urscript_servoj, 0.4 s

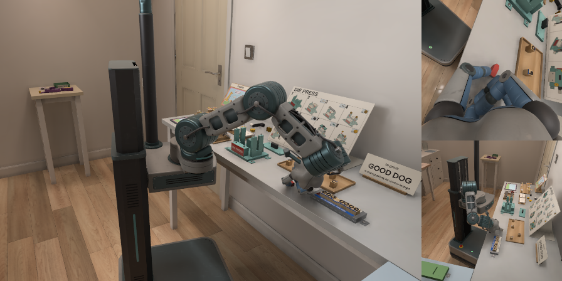R joints 91 -41 50 86 -72 59 14, 390 -253 19, 5 71 -71, 100 -7 0, 20, tips 0 -15 157, -23 0 94, 0 24 159, 17 0 122. Torso joints 497. Base. Camera -178 -1048 528, 28 89 -36, 96 -29 2
servoj([1.5947, -0.7226, 0.8792, 1.4984, -1.2575, 1.0250, 0.2386])
rq_move(224)
set_thumb([0.000, -0.015, 0.157])
set_index([-0.023, 0.000, 0.094])
set_middle([0.000, 0.024, 0.159])
set_ring([0.017, 0.000, 0.122])
set_torso([0.497])
set_base([0.000, 0.000, 0.0000])

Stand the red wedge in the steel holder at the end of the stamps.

rq_move(242)
set_thumb([0.000, -0.014, 0.157])
set_index([-0.023, 0.000, 0.098])
set_middle([0.000, 0.012, 0.157])
set_ring([0.025, 0.000, 0.106])
set_base([0.000, 0.000, 0.0002])
